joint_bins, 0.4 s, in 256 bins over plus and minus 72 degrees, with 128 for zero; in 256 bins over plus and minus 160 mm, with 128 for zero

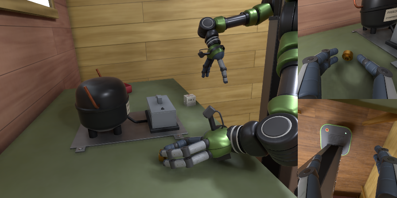R joints 2 -44 126 38 -94 72, 160 -156 911, 0 0 -100, 26 -97 0, 126, tips 0 -75 146, 12 74 147, -12 74 147. L joints 48 0 61 67 -90 -33, 488 350 871, 95 -20 -24, -26 -93 -25, 46, tips 0 33 145, 12 -31 146, -12 -30 146. Torso joints 772. Base. Camera 564 766 1154, -8 -94 -32, -99 11 -8

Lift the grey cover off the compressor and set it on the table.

128 128 128 128 128 128 255 128 128 128 128 128 128 128 128 128 127 122 145 127 125 141 121 128 133 128 128 123 128 128 121 128 128 128 128 128
